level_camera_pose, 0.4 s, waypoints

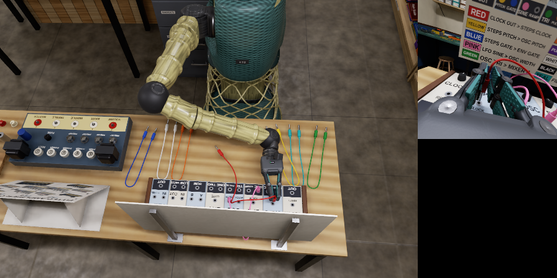R 157 1195 385, 1 3 -100, -100 1 -1, 12. Base. Camera 2160, -6 88 46, 100 7 0
R539799346501503400400501499012 B500500500

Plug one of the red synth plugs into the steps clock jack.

R539801346501503400400501499000
